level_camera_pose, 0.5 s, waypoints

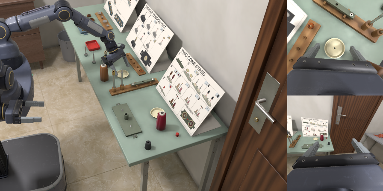R -382 941 920, 98 11 14, 17 -24 -96, 110. L -90 1256 1612, 40 86 -30, -60 0 -80, 102. Base. Camera 1302, 2 67 74, 100 -4 0
R405735480598511514517476404110 L477814653540586470440500420102 B500500500

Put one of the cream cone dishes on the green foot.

L477821653540587470440500420095
